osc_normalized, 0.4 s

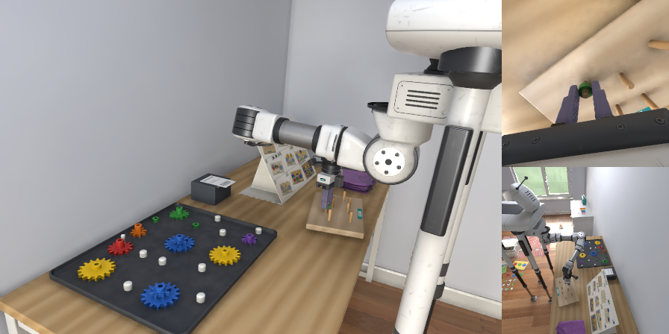R 500 -307 55, 0 0 -100, 0 -100 0, 21. Base. Camera 59 761 553, 56 -77 -32, -80 -60 5

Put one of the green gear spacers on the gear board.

[-0.001, 0.001, -0.104, 0.000, 0.000, 0.000, 1.00, 0.000, 0.000, 0.000]
